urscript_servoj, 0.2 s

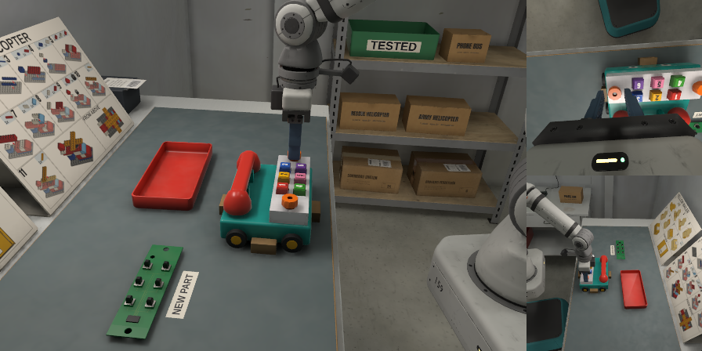R joints 32 8 118 0 55 158, 412 -219 106, -1 0 -100, 18 98 0, 36. Torso joints 391. Camera 547 510 464, -9 -86 -49, -100 10 2
servoj([0.5561, 0.1369, 2.0523, -0.0018, 0.9575, 2.7644])
rq_move(170)
set_torso([0.391])

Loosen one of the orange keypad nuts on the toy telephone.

servoj([0.5569, 0.1458, 2.0665, -0.0012, 0.9347, 2.9029])
